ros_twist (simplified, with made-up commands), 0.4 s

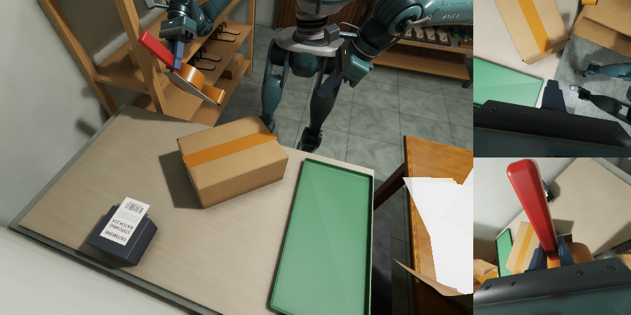R 518 -352 288, 73 6 -68, -26 -89 -36, 22. L 510 71 292, 4 -37 -93, -100 -9 0, 0. Base. Camera 1042 23 682, -55 -20 -81, -32 95 -1

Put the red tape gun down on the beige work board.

right_twist: {linear: {x: 0.018, y: -0.091, z: -0.046}, angular: {x: 1.39, y: 0.27, z: -1.38}}
right_gripper: {position: 0.000}
left_twist: {linear: {x: 0.000, y: 0.000, z: 0.000}, angular: {x: 0.00, y: 0.00, z: 0.00}}
left_gripper: {position: 0.001}
cmd_vel: {linear: {x: 0.000, y: 0.000}, angular: {z: 0.000}}
